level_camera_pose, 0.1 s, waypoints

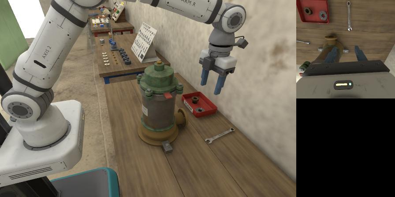R 220 299 494, 0 100 1, 43 1 -91, 59. Base. Camera 582, -1 58 82, 100 2 0
R555575373500600501543501409059 B500500500

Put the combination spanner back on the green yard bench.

done
